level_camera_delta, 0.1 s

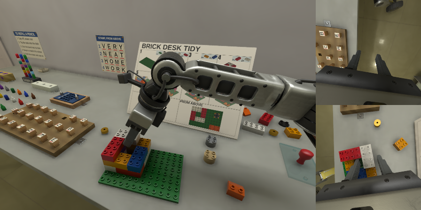R -70 268 301, -44 89 11, 24 0 97, 50. L -379 212 210, 0 100 0, -50 0 -87, 44. Base. Head 0 30. Camera 335, 0 50 87, 100 0 0

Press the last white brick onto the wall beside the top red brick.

R501492499 L500500500 B500500500 E499500
